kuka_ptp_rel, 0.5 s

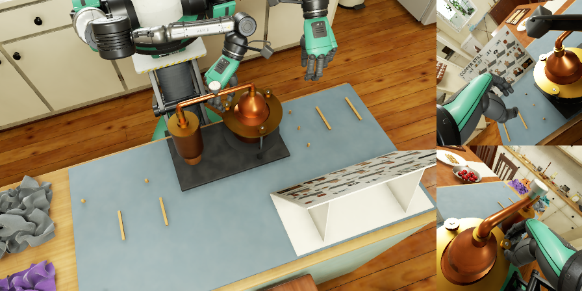R joints 123 -11 -97 75 90 -115 148, 453 100 190, 13 4 -99, 38 -93 1, 18, tips 10 32 123, 23 68 126, 6 61 124, -10 43 56, -22 42 51. L joints 133 79 -96 110 91 -81 24, 479 327 265, -1 0 -100, -99 14 1, 34, tips 15 -22 124, 23 -71 126, 6 -72 125, -10 -40 66, -22 -39 59. Torso joints 235. Base. Camera 1020 -56 929, -51 10 -85, 31 95 -7

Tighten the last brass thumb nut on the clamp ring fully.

R: PTP_REL {A1 0.06, A2 0.23, A3 0.08, A4 0.38, A5 0.06, A6 -0.03, A7 0.19}
R: GRIP(38.7)
R: SET_thumb({thumb_x 2.8, thumb_y -10.1, thumb_z 1.1})
R: SET_index({index_x 0.4, index_y 7.8, index_z 0.3})
R: SET_middle({middle_x 0.2, middle_y 14.5, middle_z 1.5})
R: SET_ring({ring_x 0.2, ring_y -2.8, ring_z 5.8})
R: SET_little({little_x 0.1, little_y -1.1, little_z 4.2})
L: PTP_REL {A1 0.09, A2 -0.01, A3 0.06, A4 0.18, A5 -0.02, A6 -0.11, A7 0.17}
L: GRIP(34.3)
